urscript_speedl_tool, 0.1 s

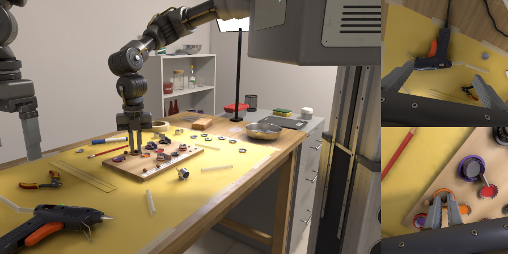R -183 327 867, 0 100 0, 97 0 25, 11. L -320 172 467, 0 100 0, -89 0 46, 110. Base. Camera 357, 0 28 96, 100 0 0

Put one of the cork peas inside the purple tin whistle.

speedl(in_tool([0.000, 0.000, 0.000, 0.00, 0.00, 0.00]), a=5) # right
rq_move(233) # right
speedl(in_tool([0.000, 0.000, 0.000, 0.00, 0.00, 0.00]), a=5) # left
rq_move(0) # left
set_base([0.000, 0.000, 0.00])
